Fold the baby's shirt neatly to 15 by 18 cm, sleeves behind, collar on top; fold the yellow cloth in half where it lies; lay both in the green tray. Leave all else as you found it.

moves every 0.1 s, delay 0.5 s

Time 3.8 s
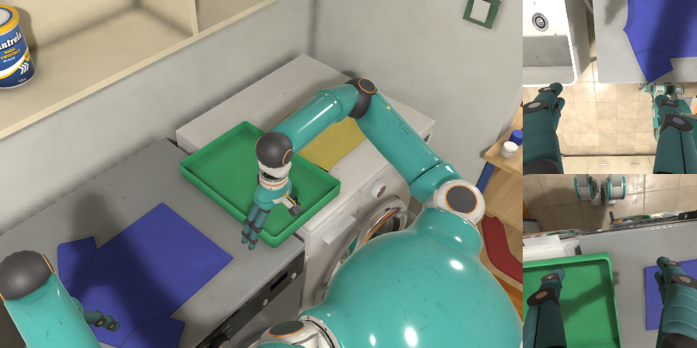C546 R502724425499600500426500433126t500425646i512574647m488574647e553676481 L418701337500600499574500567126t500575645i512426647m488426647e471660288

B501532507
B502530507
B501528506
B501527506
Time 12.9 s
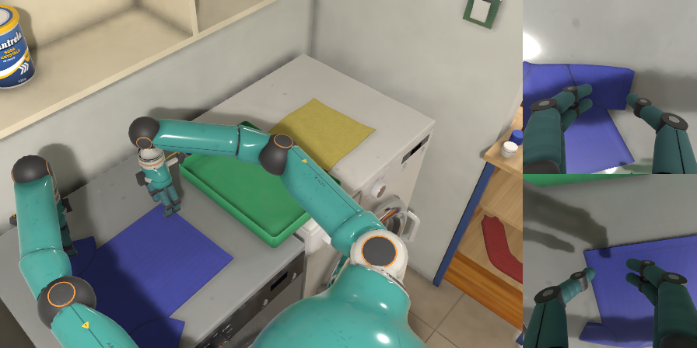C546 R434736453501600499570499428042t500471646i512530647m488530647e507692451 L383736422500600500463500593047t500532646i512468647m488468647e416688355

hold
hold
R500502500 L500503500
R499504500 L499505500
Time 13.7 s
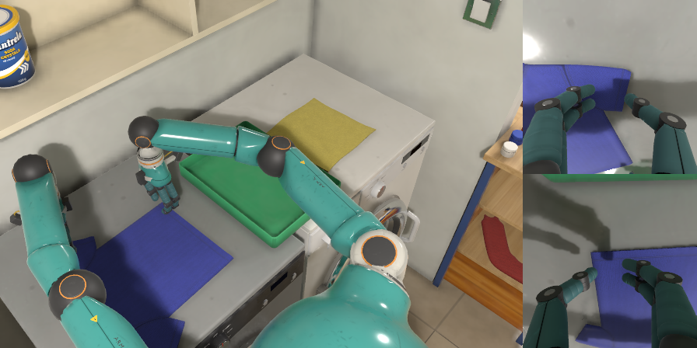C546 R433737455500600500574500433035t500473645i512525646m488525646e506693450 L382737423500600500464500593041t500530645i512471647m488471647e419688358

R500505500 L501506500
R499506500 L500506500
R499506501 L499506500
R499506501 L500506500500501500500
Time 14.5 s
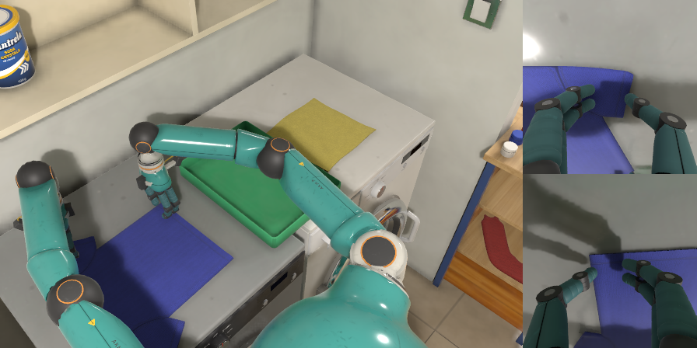C546 R432742455500600499574500433035t500473645i512525646m488525646e506695450 L382742423500600500463500593042t500530645i512471647m488471647e417691357

L500501500
R500502500 L500503500
R500503500 L500503500
R500504500 L500503500
R500504500 L500503500
R500504500 L500504500
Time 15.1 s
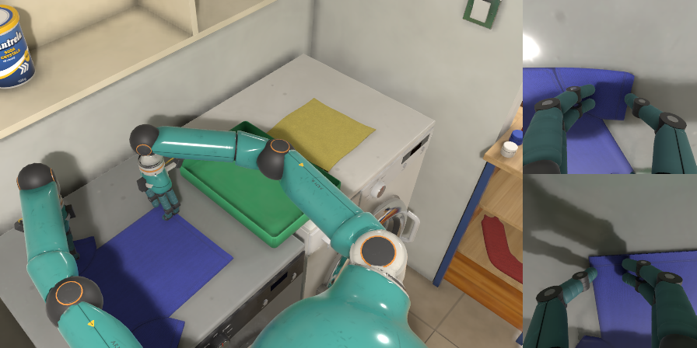C546 R432744455500600499574500433035t500473645i512525646m488525646e506696451 L382744423500600500464500593042t500530645i512471647m488471647e417692357

L499504500
L499504500
Ri500501501 L500504501
Rm500501501 L500504501
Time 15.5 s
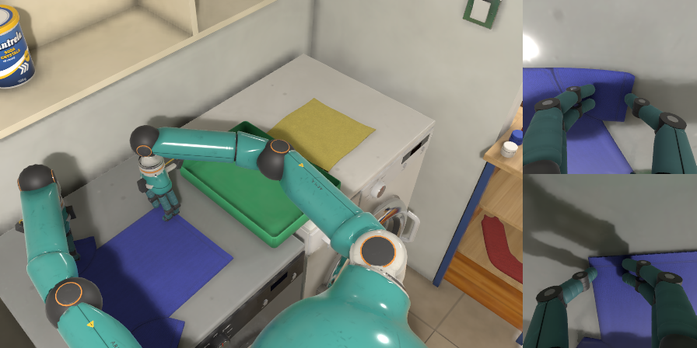C546 R432745455500600500574500433035t500473645i512525646m488525646e506696451 L382745423500600500464500593042t500530645i512471647m488471647e417693357

R499505500
hold
hold
Rt500500501i500501501
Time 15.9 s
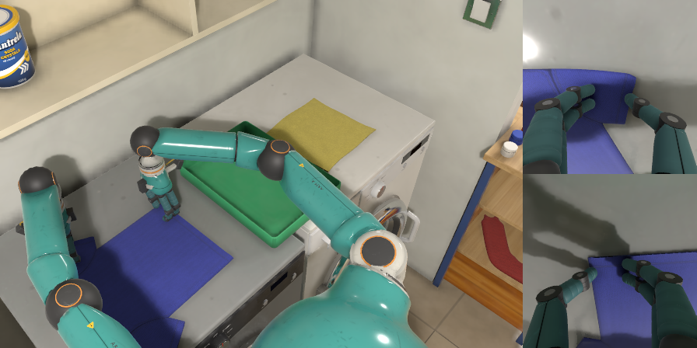C546 R432745455500600499574500433035t500473645i512525646m488525646e506696451 L382746423500600500464500593042t500530645i512471647m488471647e416693357

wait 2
R500505500
hold
Lt500500501
Rt500502499i500499500m500499500 L500504500t500498500i500502500m500502500
R500505500 Lt500490498i500508499m500507499
R501504499t500504499i500498500m500498500 L500504499t500481494i500515496m500514496
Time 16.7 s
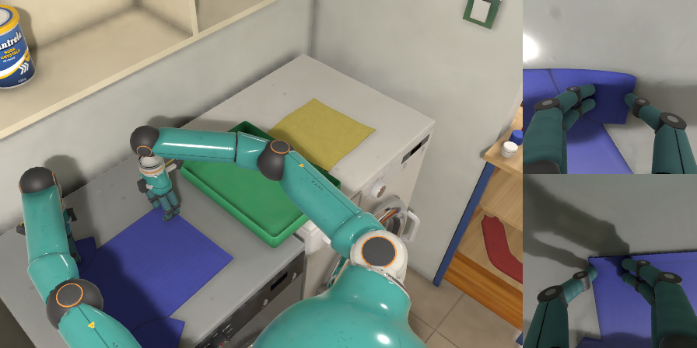C546 R432745455500600500574500433035t500474646i512525647m488525647e506696451 L382746423500600500464500593042t500530645i512471646m488471646e417693357

R501504499t500511497i500493498m500493498 L500503499t500474490i500521494m500521494
R501504499t500519493i500486496m500486496 L500503499t500478491i500519494m500519494
Rt500525489i500480493m500480493 L501502498t500489497i500511498m500511498
R501503499t500520490i500482494m500482494 L501501498t500500502i500503501m500503501
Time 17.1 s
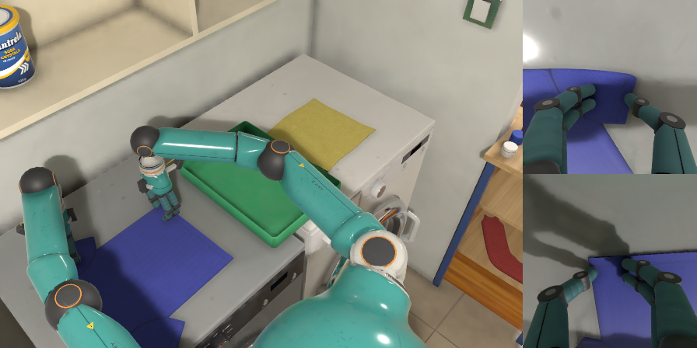C546 R433745455500600500574500433034t500474646i512525646m488525646e506696451 L382746423500600500464500593040t500529645i512472646m488472646e416693357

R502502499t500510496i500489497m500489497 L500502498t500503504i500500502m500500502
Rt500504500i500495500m500495500 L501503498t500503503m500499502
R501502499t500502501i500497500m500497500 L501504498t500506503i500496502m500496502
R501503499t500502501i500497500m500497500 L500504498t500508504i500494503m500494503
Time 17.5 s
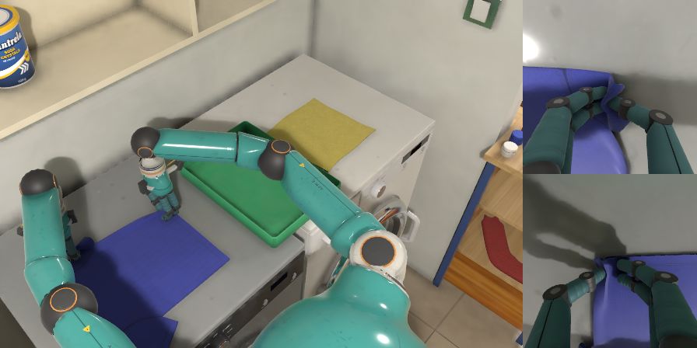C546 R433745455500600499574500433009t500489641i512515644m488515644e507697451 L383747422500600500464500593000t500505638i512490642m488491641e415694355

R502504499t500501501i500498500m500498500 L500505498t500509504i500493503m500492503
Rt500504500i500496500m500496500 L500505498t500504502i500496502m500496502
R501504499t500503500 L500505498t500498500i500501500m500501500
R501505499t500508497i500493498m500493498 L500506498t500490496i500507498m500507498
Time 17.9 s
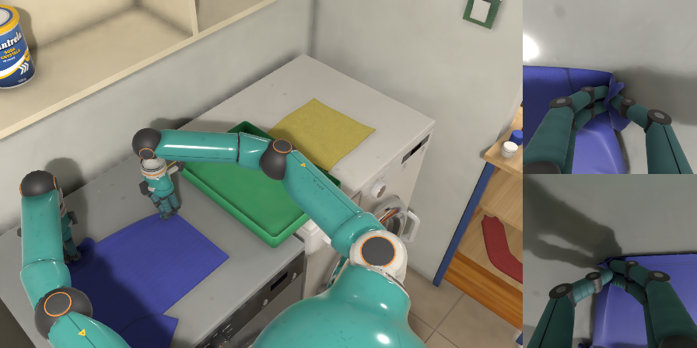C546 R434746454500600500574500433000t500495639i512508643m488508643e507697452 L383747421500600500464499593000t500509641i512491643m488491643e413694353

R502505499 L500505497t500481491i500514495m500514495
R502504499t500512495i500490496m500490496 L500504497t500479489i500516493m500517493
R502504498 L500504498i500515493
Rt500518490i500485493m500485493 L500504498t500481489i500515493m500515493
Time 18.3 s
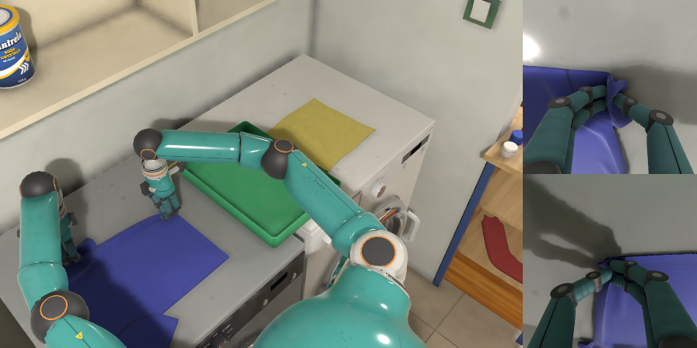C546 R434745454499600500574500433000t500494641i512508644m488508644e508697452 L383747421500600501464499593008t500513643i512488645m488488645e412694351

R501504499t500519489i500484492m500484492 L500504498
R501504499t500519489m500483492 L500504498t500481489i500516493
Ri500483492
hold
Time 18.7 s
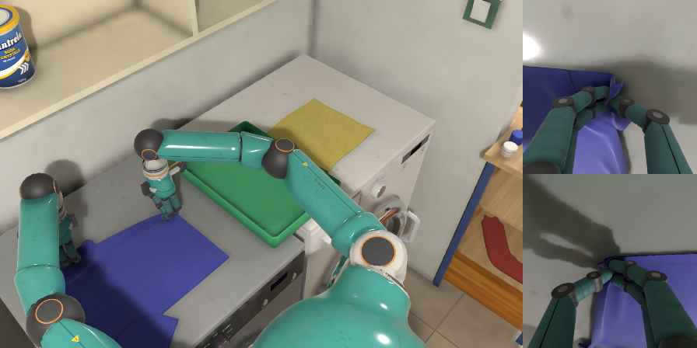C546 R435745453499600500574500433000t500495641i512507644m488507644e509697453 L384747420500600501464499593000t500507642i512493643m488493643e410694350

hold
Rt500520488
hold
hold
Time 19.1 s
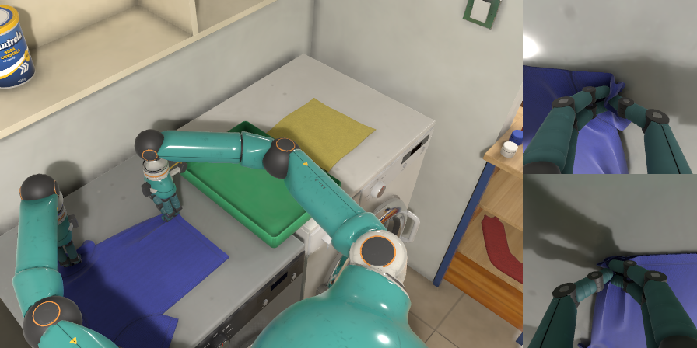C546 R435745453499600500574500433000t500496642i512507644m488507644e509697453 L384747419500600501464499593000t500506642i512493644m488493643e409694349

hold
R501501500500500499500 L500500500
R501499500 L500497499499499500500
R500498500501500500500m500483491 L501493499m500515493
R500497500 L502491499500499501500t500480489
R501497499501500501500 L502491498501498501500
R501496499501500501500 L503491497501497501500
R501496499502500502500 L504490496502496502500t500480488i500517492m500516492
R501496499502500502500 L505490495503495503500
R502497498502500503500 L507490493503494503500
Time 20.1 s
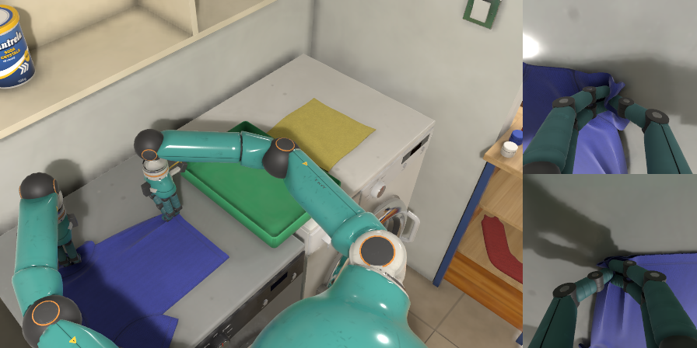C546 R435745453500600500574500433000t500496642i512507644m488507645e509697453 L384746419500600500464500593000t500506642i512493644m488493644e409693348

R502496498503500504500 L509490492503492502500
R502496499504500504500 L510491491504491503500
R502497498505500504500 L511492490505491504500
R503497497505500505500 L512493489506490504500
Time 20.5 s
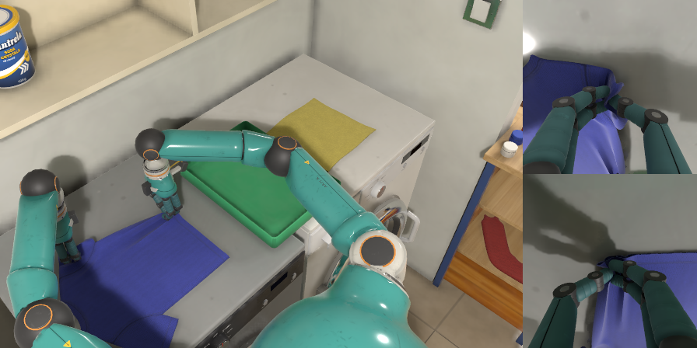C546 R436743453499600502574502433000t500496642i512507644m488507645e511696454 L385742418498600501460498592000t500506642i512492644m488493644e407691345

R503498497505500505500 L513494488507488504500
R503498498505500505500 L514496487507487503500
R503499498505500506500 L513497487507488503500
R502499498 L508498492504493502500
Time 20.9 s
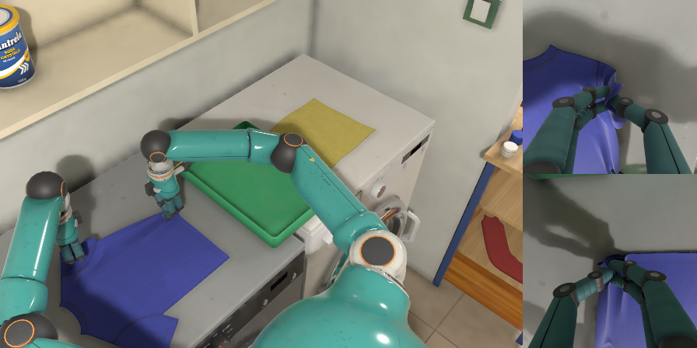C546 R436741452493599507574510433000t500496642i512507644m488507645e514695456 L389737414492599506450490586000t500506642i512493644m488493644e403688337

R501500499
hold
hold
hold
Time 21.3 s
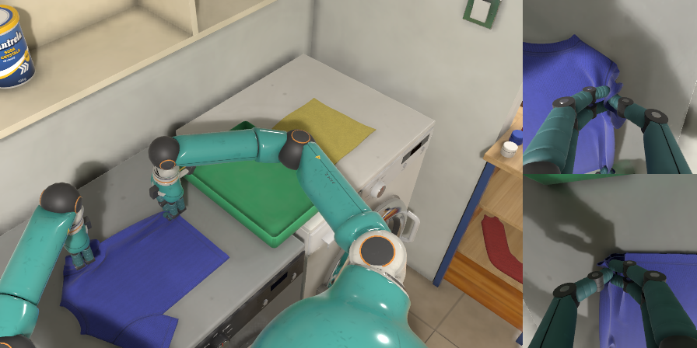C546 R437740451486598514573520434000t500496642i512507644m488507645e518695458 L394734410484598513438480576000t500506642i512493644m488493644e399686327

R501499499501500501500 L502500498502498500500
R502499498502500503500 L504501496503496501500
R503499498503500503500 L505501495504495502500
R503499499503500503500 L506501494505494501500
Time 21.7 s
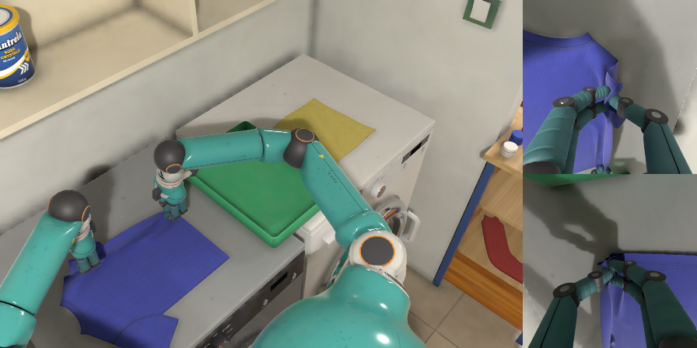C546 R438740450482597517572525435000t500496642i512507644m488507645e520695459 L397733407481597517432474569000t500506642i512493644m488493644e398686324

R503499498503499504500 L506502493505493501500
R504499497504499504500 L507503492505493502500
R504499497504500504500 L508503492505492502500
R504500497504500504500 L508503491505492501500
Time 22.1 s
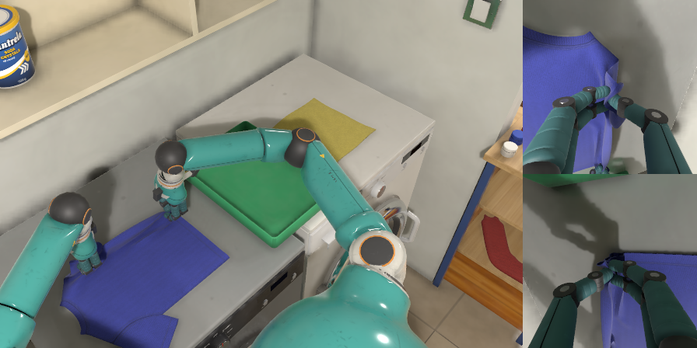C546 R438740450480596519571528436000t500496642i512507644m488507645e521695459 L398733406479596518431472566000t500506642i512493644m488493644e398686322

R504501498504500504500 L508504491506492502500
R504501497504500504500 L509505491506493502500
R504501497503500505500 L509506491506493502500
R503502497503500504500e507497502 L508506491506494502500
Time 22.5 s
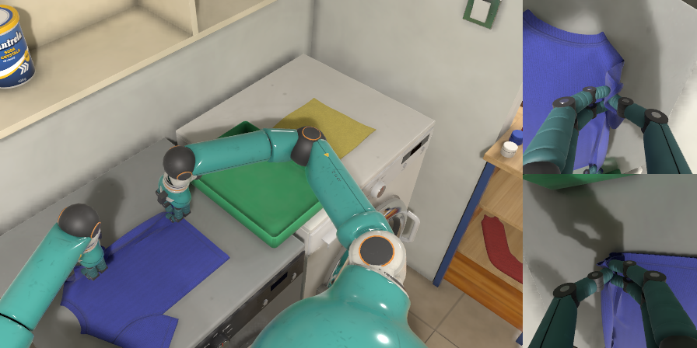C546 R439739449475594522570534438000t500496642i512507644m488507645e524695461 L400734404476594523426467558000t500506642i512493644m488493644e397686318

R503502498504500503500 L508508491506495502500
R503502498504500504500 L507509491506495502500
R503503498503500503500 L507508493505495502500
R503502499502500502500 L506506495504496501500
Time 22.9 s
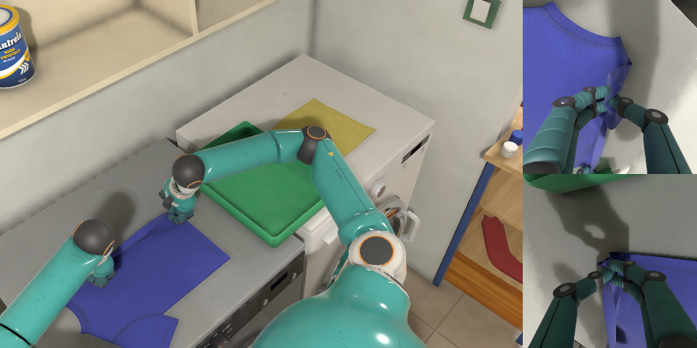C546 R441739448468590529568543440000t500496642i512507644m488507645e527695462 L404736400469591528420459544000t500506642i512493644m488493644e396687313

L504504496
L501501498501499500500
R500500500
hold
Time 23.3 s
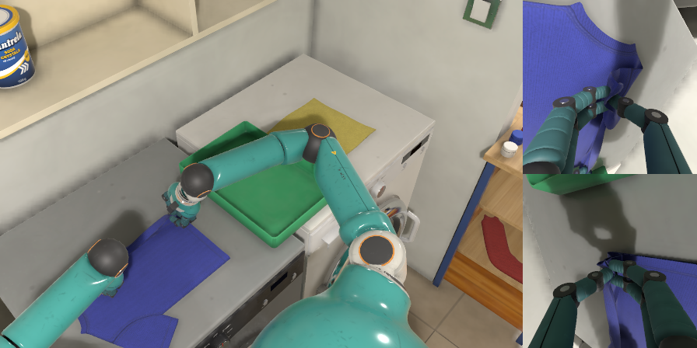C546 R442740447463587533565550443000t500496642i512507644m488507645e530695463 L407739396464587533419453534000t500506642i512493644m488493644e395688310

L500501500
R500501500 L500502499
R500502499 L501503498
R500503499500501501500 L502504497
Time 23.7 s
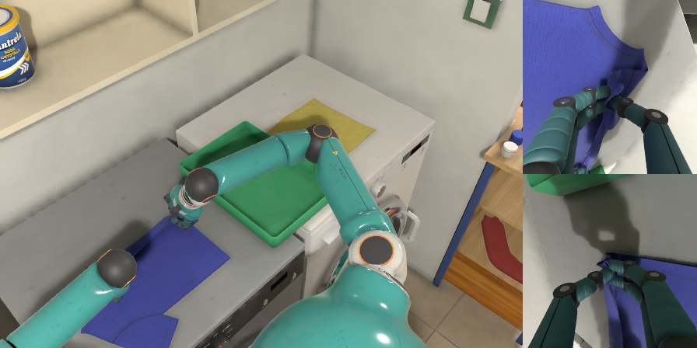C546 R443740447461585535564553444000t500496642i512507644m488507645e531695463 L410741394461585535418451528000t500506642i512493644m488493644e395689309

R500504499 L502505497
R500504499 L502504497499500501500
Rt500518489i500485492m500484492 L502504498t500482489i500515493m500515493
R500501499498500498500t500512494i500489495m500489495e499500500 L502502499498500498500t500485492i500512495m500512495e501496501
R501500499497500496500t500509496i500491497m500491497 L502500498497500496500t500486493i500511496m500511496
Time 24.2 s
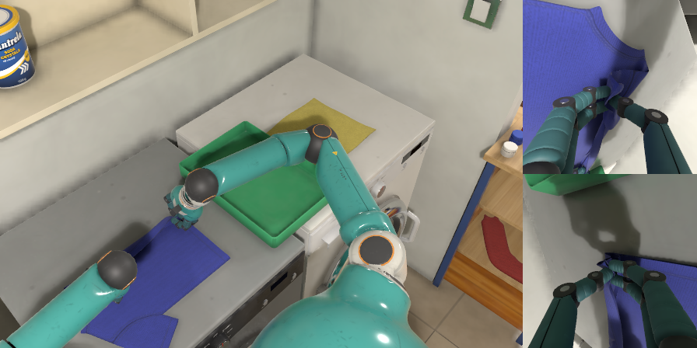C546 R443741446461585535564553444000t500496642i512507644m488507645e531695463 L410741394461585536418450528000t500506642i512493644m488493644e395690309

R501499499496500495500t500505498i500495498m500494498 L502498498496500496500t500491496i500507497m500507497
R501498499496500496500t500496501i500502500m500502500 L502498499496500495500t500501500i500499500m500498500
R501499499496500496500t500490503i500507501m500507501 L502499499496500495500t500508503i500493502m500492502
R501499499496500495500t500490503i500507502m500507501 L502500499496500496500t500510503i500492502m500491502
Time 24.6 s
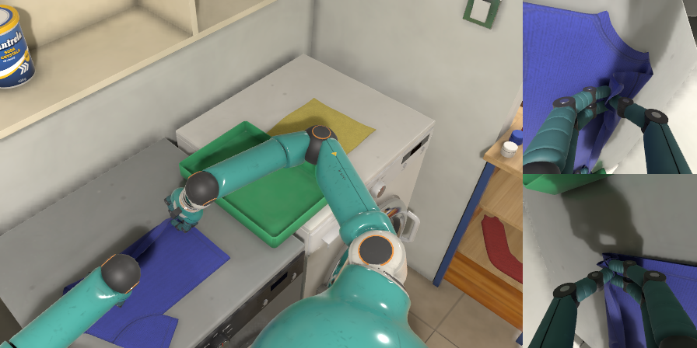C546 R443742446460585535563553443000t500496642i512507644m488507645e531696463 L411743393460585535418450528000t500506642i512493644m488493644e395691309

R501499499496500495500t500489502i500509501m500509501 L503499499496500496500t500512503i500490502m500490502
R501499499496500496500t500494501i500505501m500505501 L503499499496500495500t500506501i500495501m500495501
R501499499496500496500t500494500i500506500m500505500 L502499499496500495500t500505500i500495500m500496500
R501499499496500496500m500504500 L502499499496500496500m500497500
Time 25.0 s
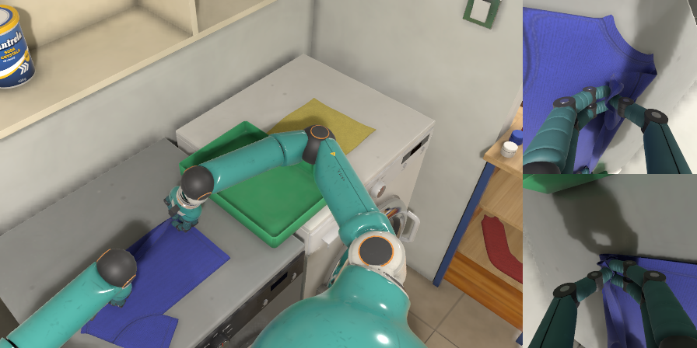C546 R444742446466589531566546440000t500494643i512507645m488508646e529695463 L412743392466589530415457531000t500507643i512492645m488493645e395689309

R501499499496500495500t500496500i500505500m500505500 L502499499496500496500t500504500i500496500m500496500
R501500499496500496500 L502500499496500496500t500503500
R500500499497500498500 L501500500497500497500
R500500500499500499500
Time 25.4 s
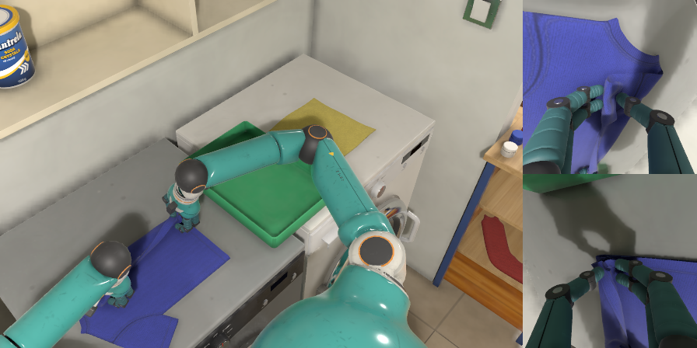C546 R444742445472593525569538438017t500482646i512516646m488516647e528695462 L413743392472593525412465533019t500519646i512483647m488483647e395689310

Li500499500
hold
hold
hold
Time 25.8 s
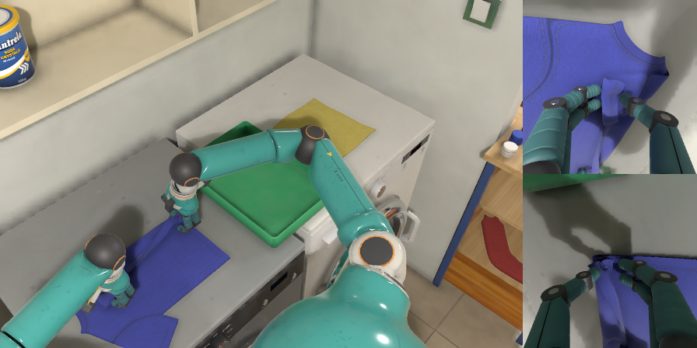C546 R445741444478596519571529436026t500478646i512521647m488521647e526695461 L414743391478596519410473535026t500522646i512479647m488479647e395688312

R496498504498500498500 L498500502499499498500
R492497507496500496500 L497500505497499496500
R491497508496500495500 L497500506496499495500
R491498507496500495500 L497500506495499495500
R492498506495500495500 L497499505495499495500
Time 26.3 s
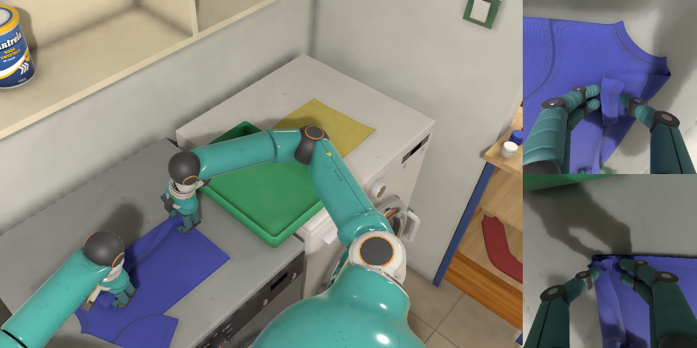C546 R445741444479596519571528436028t500477646i512522647m488522647e526695461 L414742391479596518410474535028t500523646i512478647m488478647e395688312

R493499506495500495500 L498500505496499494500
R494499505495500494500 L499500504496498494500
R496500503495500494500 L500500502495499494500
R497503502495500494500 L501501502495500494500
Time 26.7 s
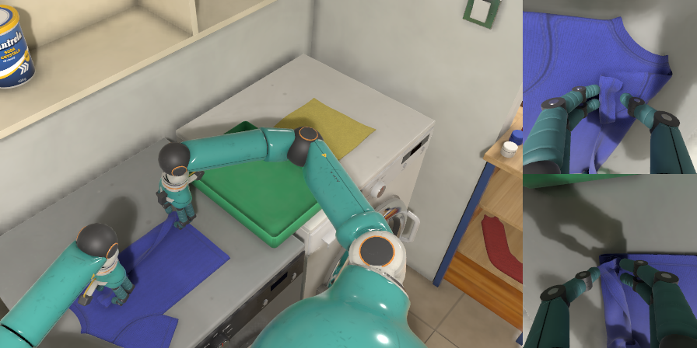C546 R442740447485598514573520434028t500477646i512522647m488522647e522694460 L413743393485598513408481535028t500523646i512478647m488478647e396689314

R498505502495500494500 L502502502495500494500
R498506502494500494500 L503503501494500494500
R499505501494500495500 L503503500495500494500
R501503500497500497500 L504502500497500497500
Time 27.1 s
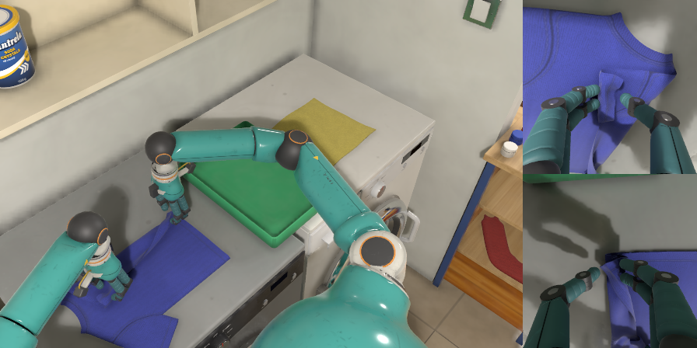C546 R439740449494600506574508433028t500477646i512522647m488522647e516694457 L413743395494600506406492534028t500523646i512478647m488478647e396690319

R502501498 L505501499
R505500496 L506500498
R507499495 L506500497
R508499494 L508500496
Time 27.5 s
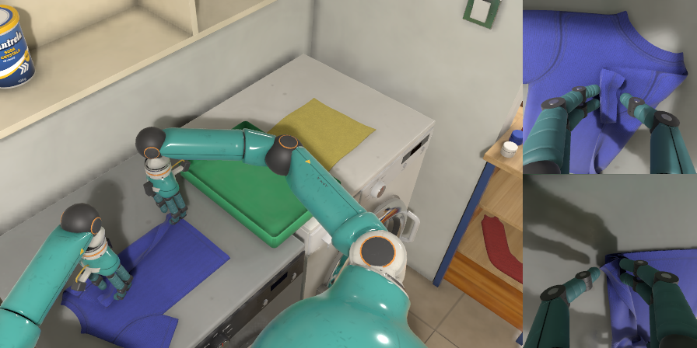C546 R438742450503600497574495433028t500477646i512522647m488522647e511695454 L414743395503600497406504534028t500523646i512478647m488478647e397691323

R509500493e509497505 L509500496
R509500492 L509500496
R509499492 L509500496e500495498
R509499493 L508500496
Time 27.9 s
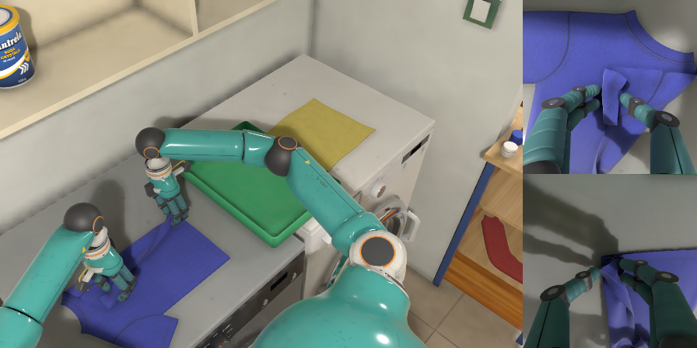C546 R440742449505600495574493433028t500477646i512522647m488522647e510696454 L416744394505600496406506534028t500523646i512478647m488478647e398691324

R508500493 L508500496
R507501494 L508501496
R506500495 L508500496
R506500495 L508500496
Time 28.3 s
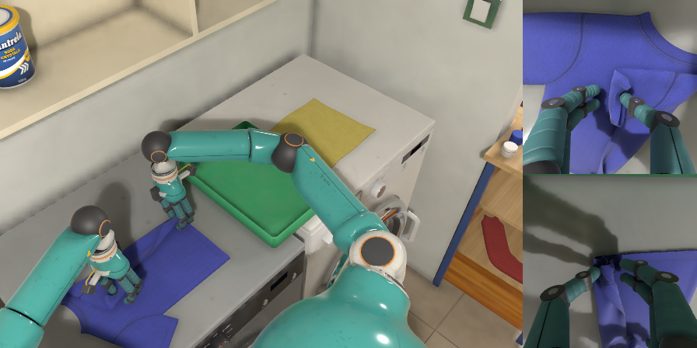C546 R444742445505600496574493433028t500477646i512522647m488522647e514695456 L420744393505600496406506534028t500523646i512478647m488478647e397691323

R506500495 L507500496
R506501495 L507500497
R506501495 L507500497
R506500496 L507500496
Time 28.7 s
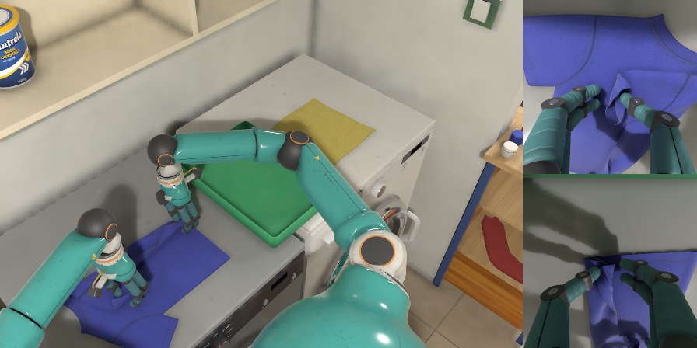C546 R447742443505600496574494433028t500477646i512522647m488522647e517695457 L424744391505600496406506534028t500523646i512478647m488478647e397690322

R505500496 L507500496
R505501496 L507500496
R504501496 L506500497
R503500498
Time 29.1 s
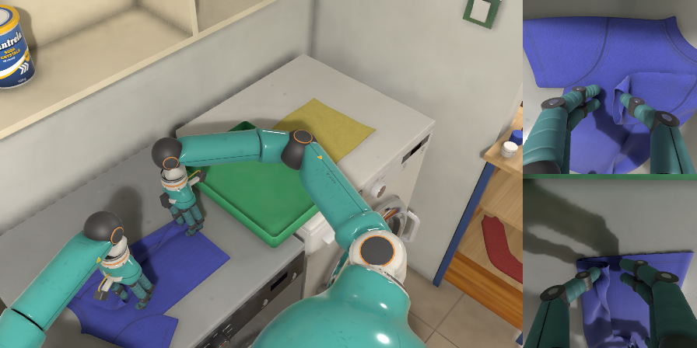C546 R450742440505600496574493433028t500477646i512522647m488522647e519695458 L427744389505600496406506534028t500523646i512478647m488478647e397690322

L501500500
hold
hold
R499498501 L500497500
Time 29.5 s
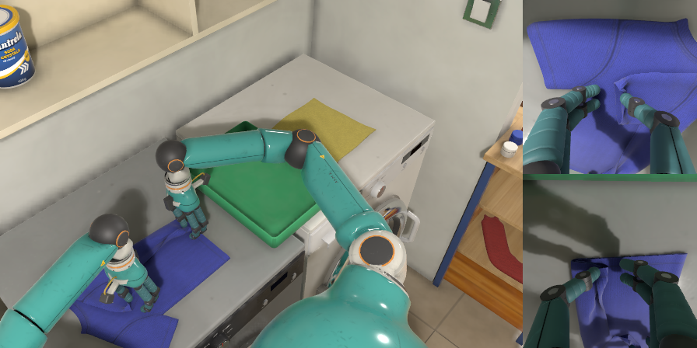C546 R452743439505600495574493433028t500477646i512522647m488522647e521696459 L430744388505600496406506534028t500523646i512478647m488478647e397689321

R499495501 L499494500
R499493500 L499493500
R499493500501500500500 L499493500
R499493500 L499493500
R500493500501499501500 L500493500500500501500
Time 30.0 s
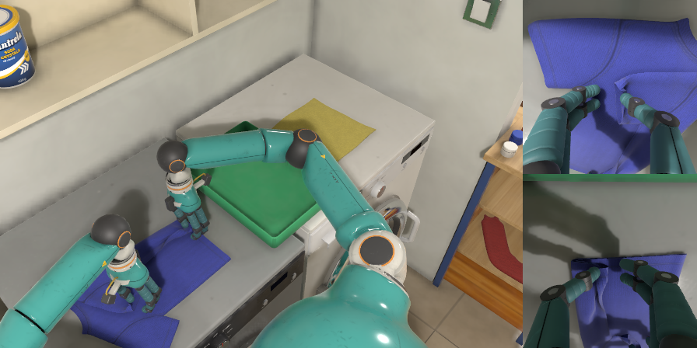C546 R453743438505600495574493433028t500477646i512522647m488522647e521696460 L431744387505600496406506534028t500523646i512478647m488478647e397689321

R501494499 L501494499500499501500
R503496498501500501500 L503495497501499501500
R508497492 L506496493501498501500
R513496486501500501500 L510496489501498502500
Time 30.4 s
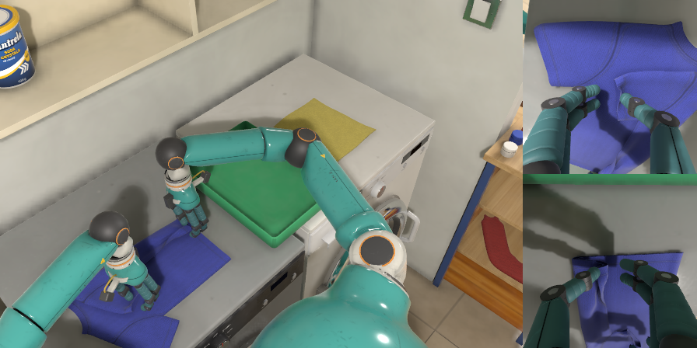C546 R453740438505600495574493433028t500477646i512522647m488522647e521695459 L430741387505600496406506534028t500523646i512478647m488478647e397688321

R518497482502500502500 L514497485501498502500
R520498480 L516497482502498501500
R518499481501500501500e510495503 L515498483501498501500
R516499483 L514500485501498501500
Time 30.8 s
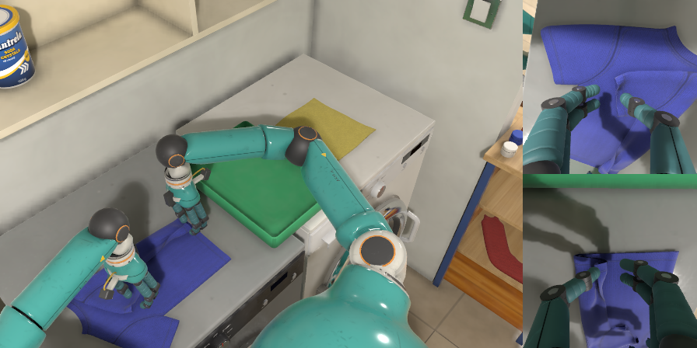C546 R453738438504600497575495434028t500477646i512522647m488522647e521693459 L431738387504600497406504533028t500523646i512478647m488478647e397687321

R514501485 L513502486
R513503487 L512503487500499500500
R512504488 L510504488499499500500
R511505489 L510505489499499500500
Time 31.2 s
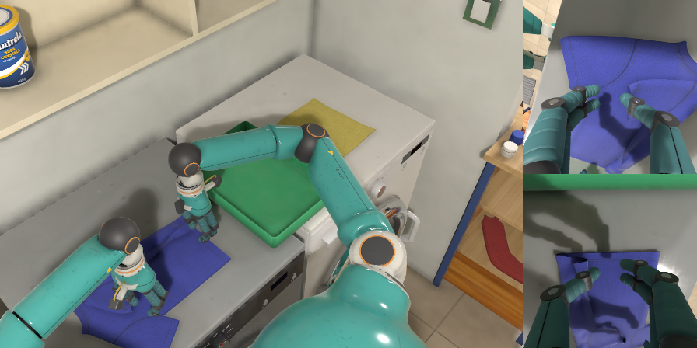C546 R459736432501600500575499433028t500477646i512522647m488522647e526693461 L435737382501600498405502531028t500523646i512478647m488478647e397685317

R510505490 L510506490500499499500
R509505491 L509506490500499499500
R508505492 L507506491500499500500
R507505493 L506506493500499500500
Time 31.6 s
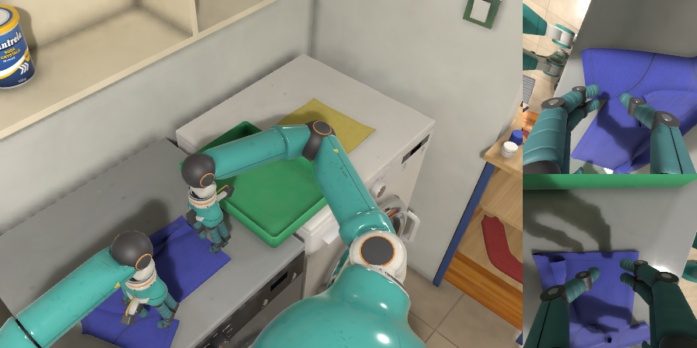C546 R466736425500600500575500433028t500477646i512522647m488522647e529692462 L442737375500600500404500528028t500523646i512478647m488478647e397684315

L504504496
R501501499
hold
hold
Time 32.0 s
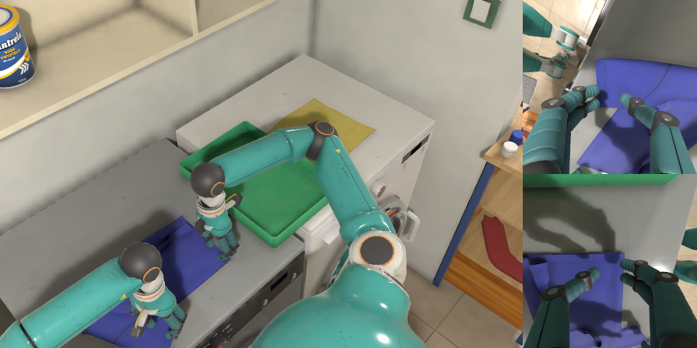C546 R471739419500600500575500433028t500477646i512522647m488522647e531693463 L447740370500600500404500527028t500523646i512478647m488478647e396685314

hold
R500502500 L500502500
R500505500 L499504500e501497499
R499506500 L499505500e501499500
R500505500 L499505499
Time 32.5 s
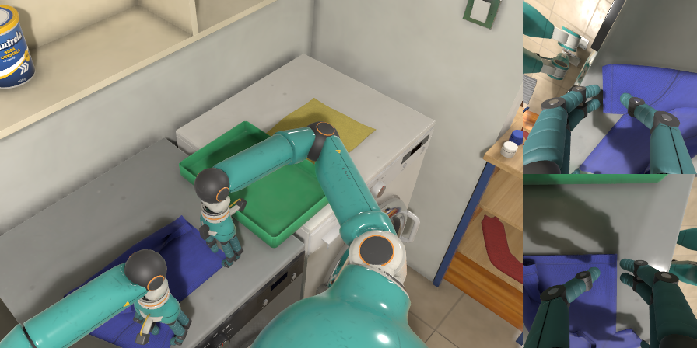C546 R473740417501600500575500433028t500477646i512522647m488522647e531693463 L448741368500600500403500526028t500523646i512478647m488478647e396685314

R500505500500500501500 L499505499
R500506500 L499505500
R500505500 L500505500
hold
hold
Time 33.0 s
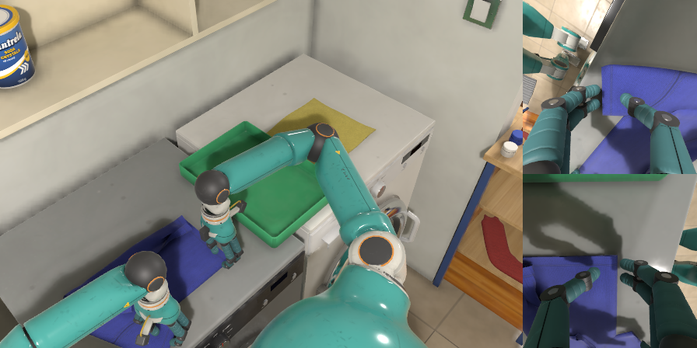C546 R473742418501600500575499433028t500477646i512522647m488522647e531694463 L448743368500600500403500526028t500523646i512478647m488478647e396685314

hold
R500501500 L499501500
R500502500
R500502500 L500502500
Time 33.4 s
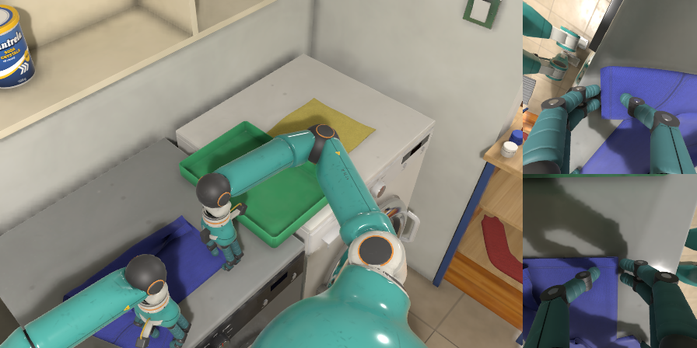C546 R473744418500600500575500433028t500477646i512522647m488522647e531696463 L448745367500600500403500526028t500523646i512478647m488478647e396686313

R500503500 L500503500
hold
Rt500499500
R500503500
hold
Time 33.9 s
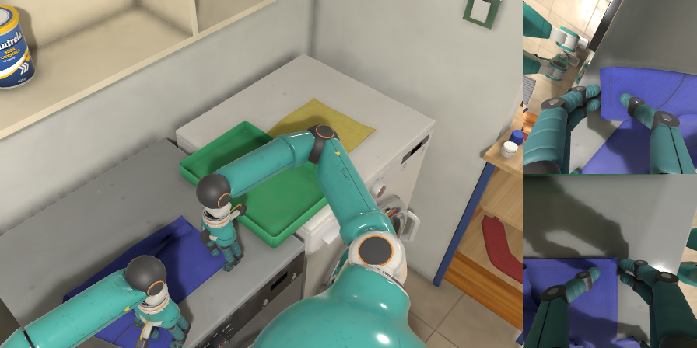C546 R473745418500600500575500433028t500477646i512522647m488522647e531696463 L448745367500600500403500526028t500523646i512478647m488478647e396687313

Lt500501500
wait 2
Ri500499500m500499500 Lt500499500i500501500m500501500
R499502500t500504499i500496499m500496499 L499502500t500494498i500506498m500506498
R498502501t500508498i500493498m500493498 L498502501t500488496i500510497m500510497
R498502502t500512496i500490497m500489497 L498502501t500486495i500511496m500512496
R499502502t500512496i500490497m500490497 L498502500t500489497i500509498
R499502502t500509497i500492498m500492498 L498501500t500493498i500506498m500506498
R498501502t500507499i500494499m500494499 L497501501t500495499i500505499m500505499
